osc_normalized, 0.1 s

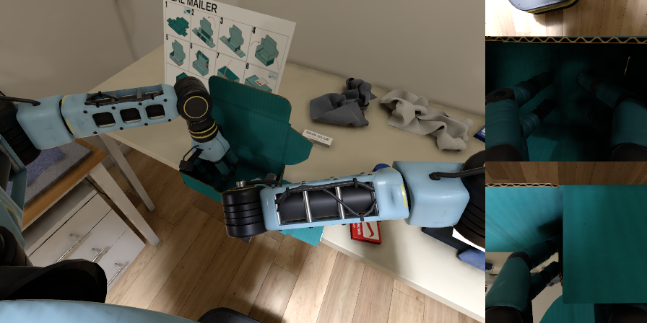R 421 60 809, 65 -9 -75, 14 99 0, 0, tips 19 -5 130, 19 9 130, -19 2 128, -19 -13 130. L 432 202 802, -4 -19 -98, 16 97 -20, 28, tips 19 21 131, 19 -23 131, -19 -23 131, -19 22 131. Base. Head 20 52. Camera 122 27 1303, 58 21 -79, 34 -94 0

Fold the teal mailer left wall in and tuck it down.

[-0.001, -0.003, 0.001, 0.000, 0.000, 0.000, 0.90, 0.000, -0.015, 0.001, 0.000, 0.014, 0.002, 0.000, 0.018, 0.002, 0.000, -0.012, 0.001, 0.001, 0.001, -0.004, 0.000, 0.000, 0.000, 0.46, 0.000, 0.000, 0.000, 0.000, 0.000, 0.000, 0.000, 0.000, 0.000, 0.000, 0.000, 0.000, 0.000, 0.000, 0.000, 0.000, 0.000]
